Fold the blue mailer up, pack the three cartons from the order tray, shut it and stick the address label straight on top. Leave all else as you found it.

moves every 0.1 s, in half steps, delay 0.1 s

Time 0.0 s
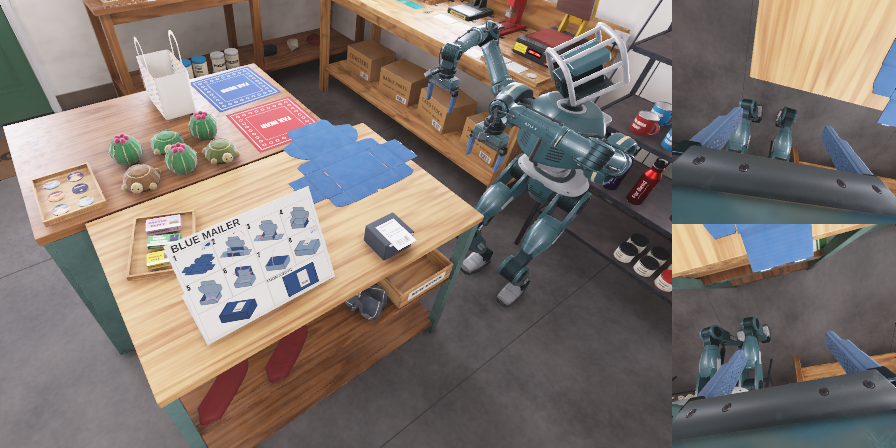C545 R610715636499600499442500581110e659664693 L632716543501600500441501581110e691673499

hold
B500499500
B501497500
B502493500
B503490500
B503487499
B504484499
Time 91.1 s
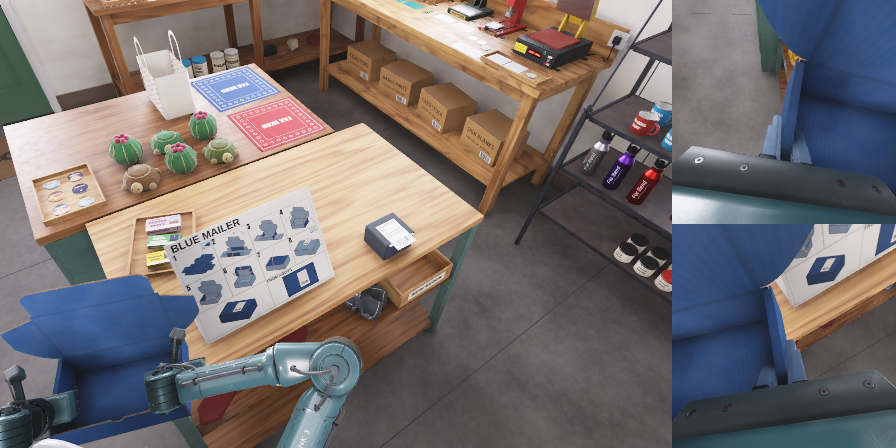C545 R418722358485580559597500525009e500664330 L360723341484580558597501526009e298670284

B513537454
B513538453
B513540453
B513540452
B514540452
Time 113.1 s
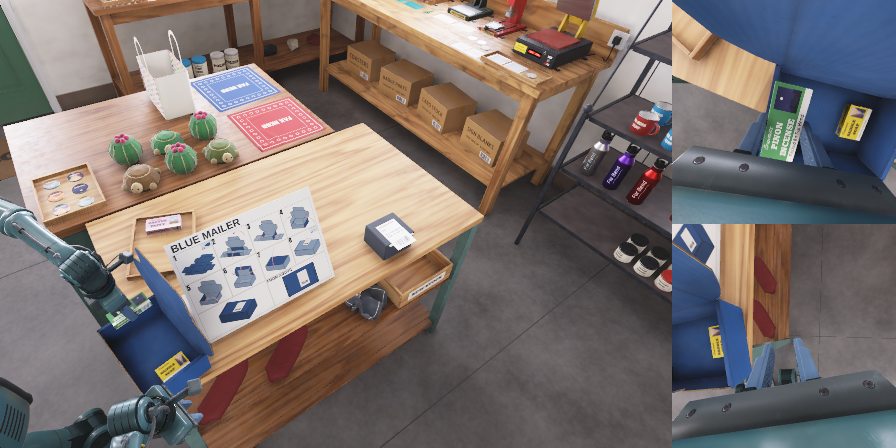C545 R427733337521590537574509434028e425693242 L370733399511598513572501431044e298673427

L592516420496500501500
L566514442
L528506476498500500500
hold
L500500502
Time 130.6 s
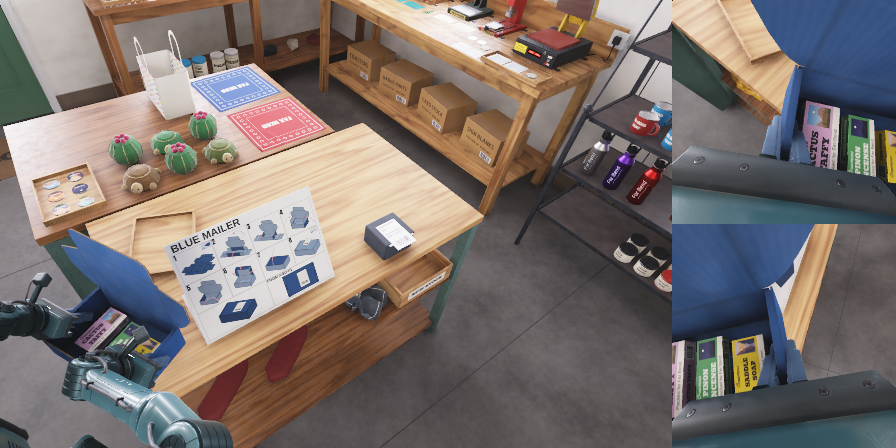C545 R405723363527578557590500456009e451657295 L351724389527578557590500457009e269660385

B491463544
B491463546
B492462547
B491461547
B491460548
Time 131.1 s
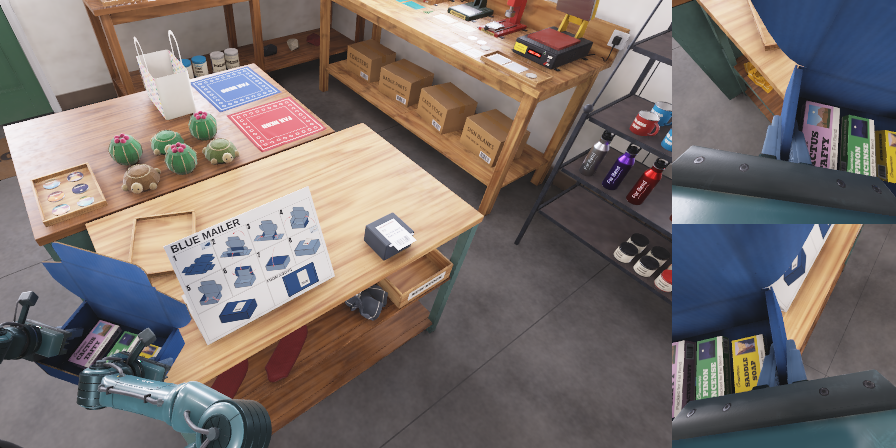C545 R407723362517578560596500473009e464657302 L349724378516578560596500473009e269660360

B491459549
B491459549
B491459550
B491459550
B490459550
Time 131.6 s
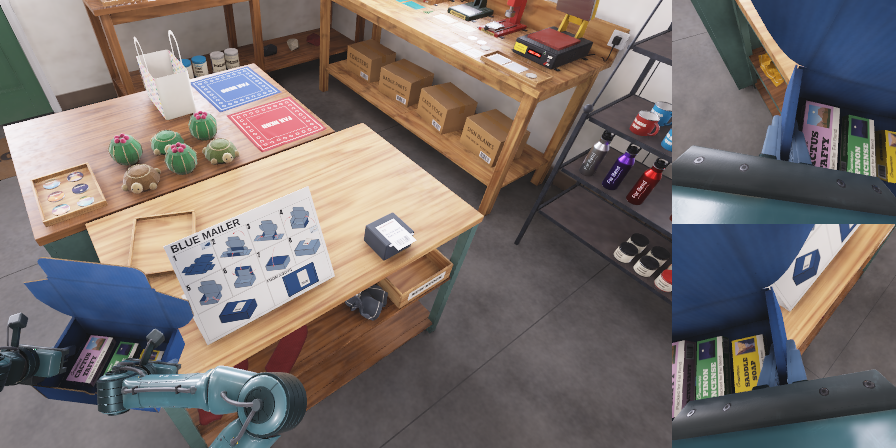C545 R410723361506578563600500491009e476657313 L350724366505578562600500492009e274660334

B490460549
B491460549
B491460549
B491460549
B491460548
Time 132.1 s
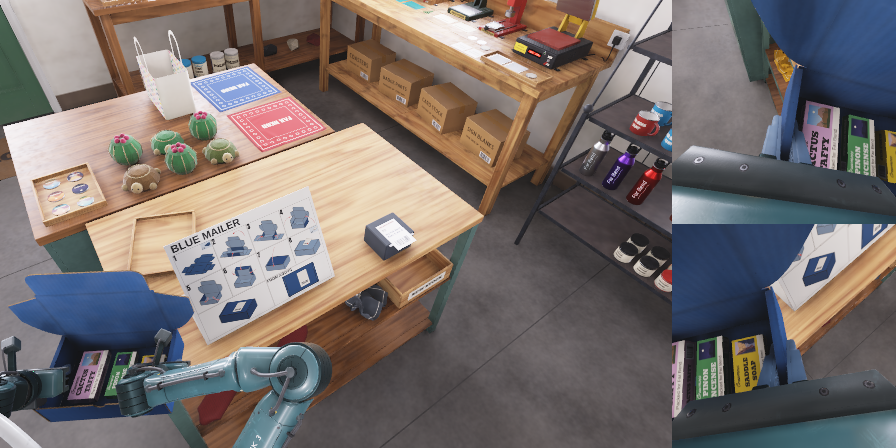C545 R412723360494578562600500510009e486657325 L352724354493578562599500511009e284660308

B491461546
B491463545
B492464544
B492465543
B492465542
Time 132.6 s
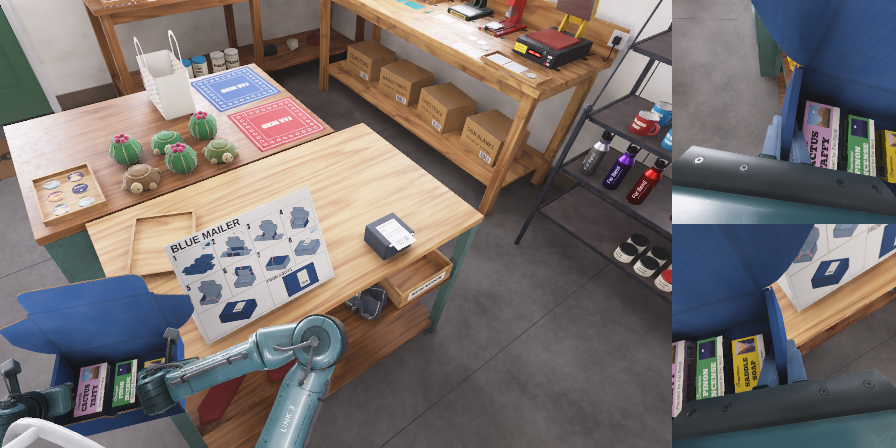C545 R415723360483578561596500527009e494657339 L356724344483578560596500528009e298660286

B492467540
B492469538
B493470537
B493471536
B493472533
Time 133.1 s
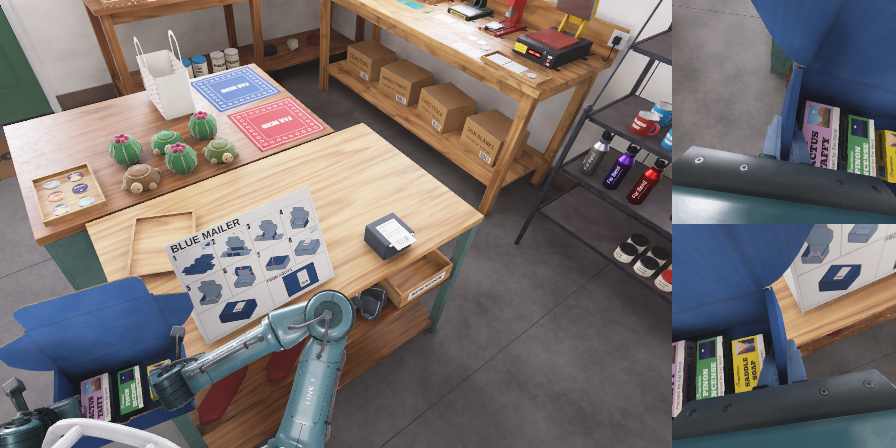C545 R416723360474578557591500541009e498657351 L361724335474578557591500542009e312660270

B494475530
B495477528
B495478527
B495480525
B495482522
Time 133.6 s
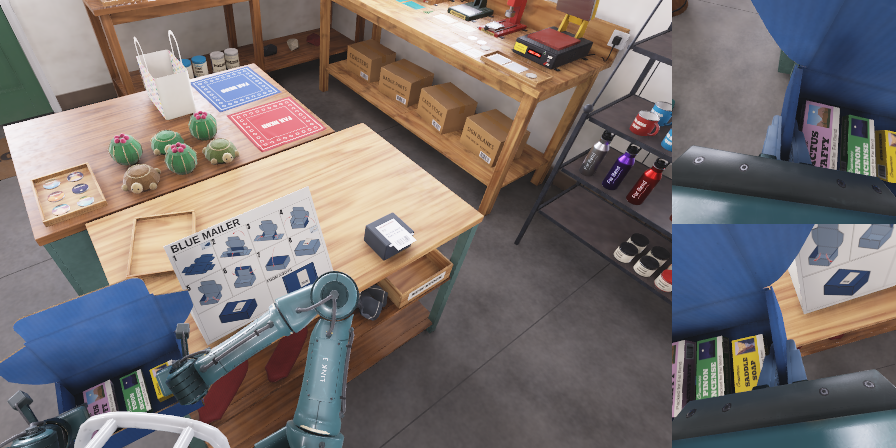C545 R418723361468578554586500551009e500657361 L366724330468578554586500551009e325660259

B496485519
B496487516
B497489514
B498490511
B498493509
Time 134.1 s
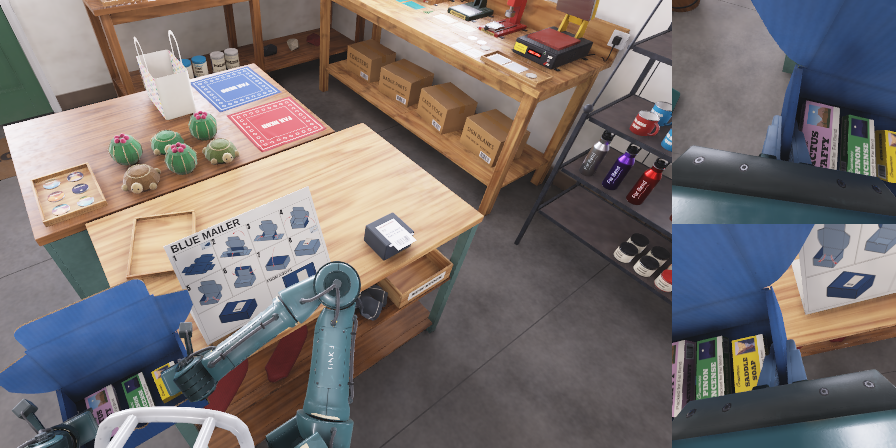C545 R419723361465578552583500556009e501657367 L369724327464578551582500557009e333660253

B498495506
hold
hold
B500499500
B500497501
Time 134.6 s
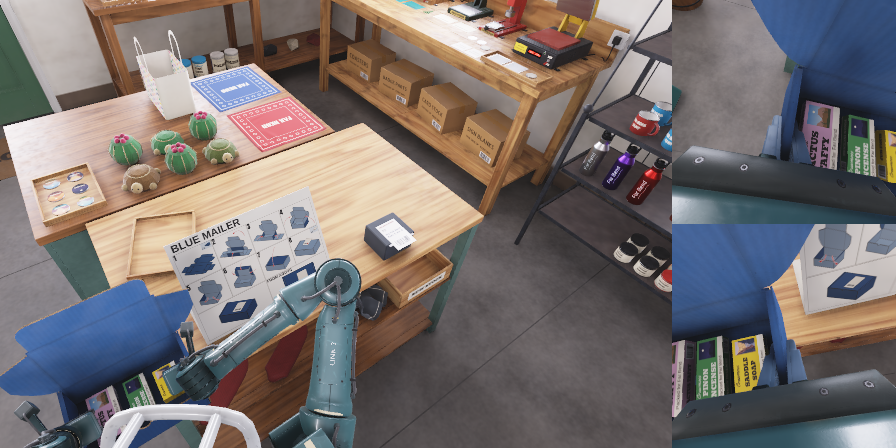C545 R419723361464578552582500557009e501657368 L370724326464578551581500558009e335660251

B500496501
B500495500
B500494499
B500493500
B500491500
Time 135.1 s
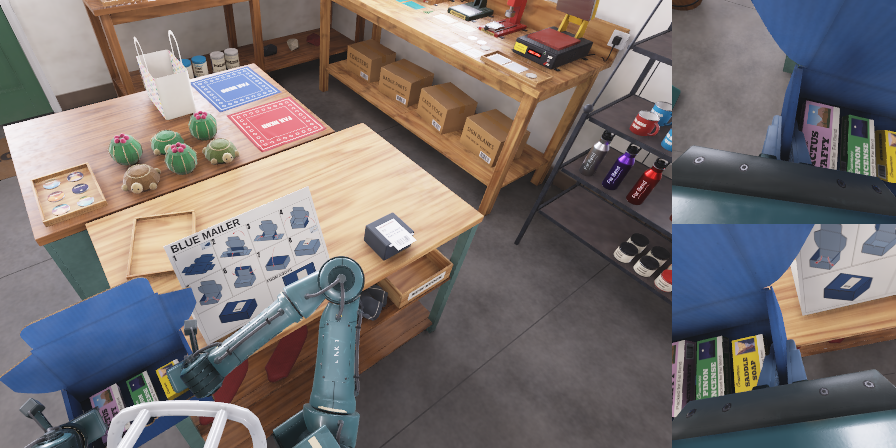C545 R421723362464578552582500557009e503657370 L372724328464578551581500558009e337660253

B500490500
B500489500
B500488500
B501486500
B501485500
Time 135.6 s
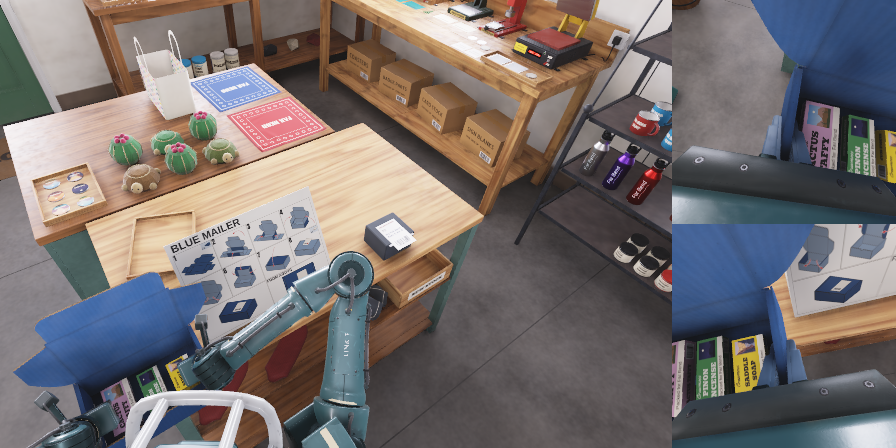C545 R426723366464578552582500557009e507657373 L376724331464578551581500558009e342660256

B500484500
B500483500
B500482500
B500481499
B500480499
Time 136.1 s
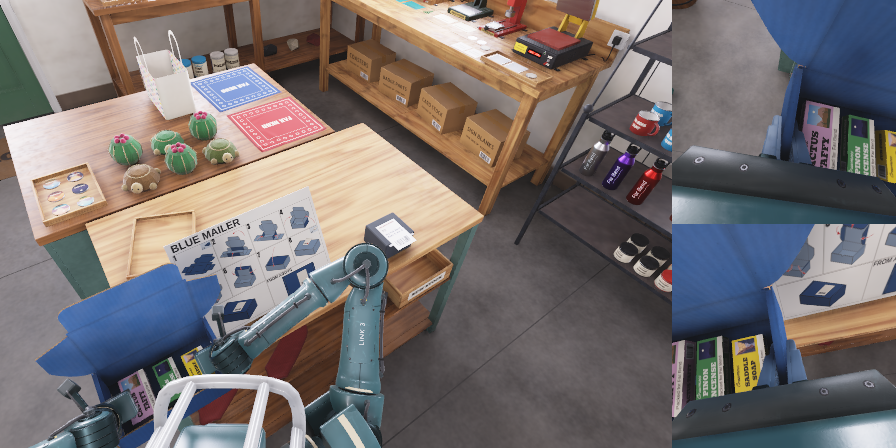C545 R433723371464578552582500557009e515657378 L384724337464578551581500558009e349660261

B500478500
B500477500
B500476500
B500475500
B500474500
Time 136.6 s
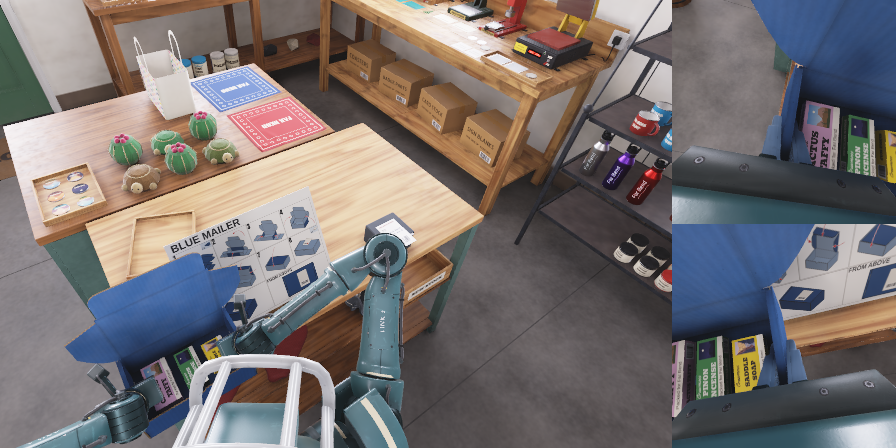C545 R444723378464578552582500557009e525657385 L394724344464578551581500558009e358660268

B501473500
B501473500
B500472499
B500471499
B500469500
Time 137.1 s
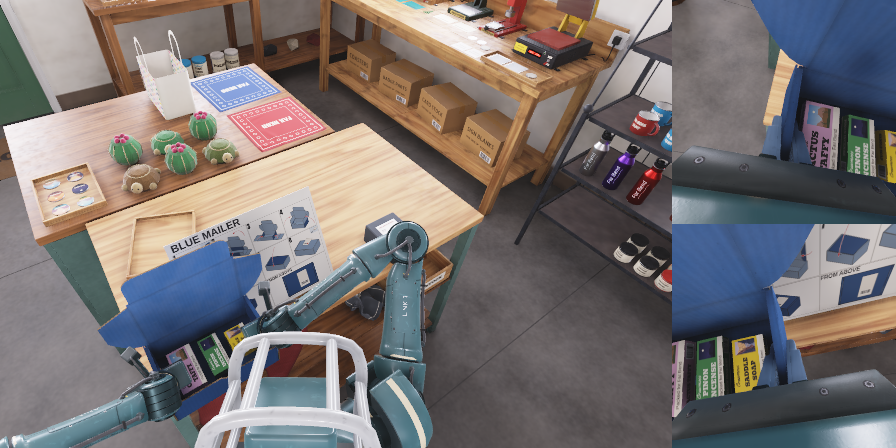C545 R456723387464578552582500557009e537657394 L406724353464578551582500558009e370660277

B500468500
B500468500
B500467500
B501466500
B501466499
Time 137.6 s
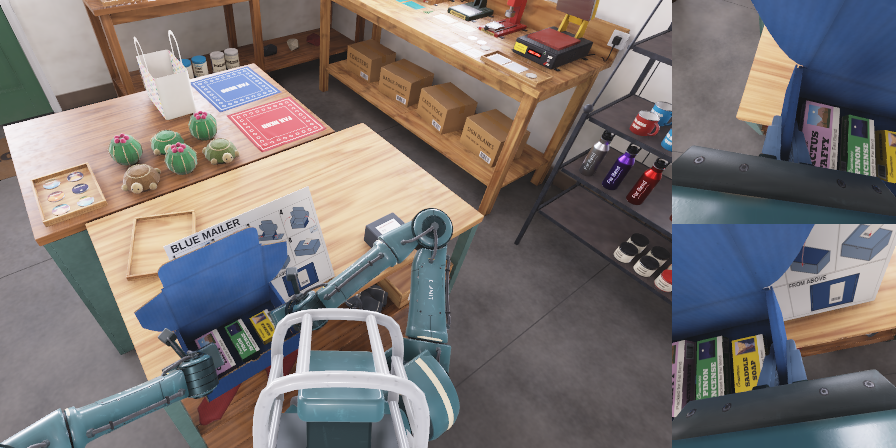C545 R470723397464578552582500557009e551657404 L420724363464578551582500558009e384660287

B500465499
B500464500
B500463500
B500463500
B500463499
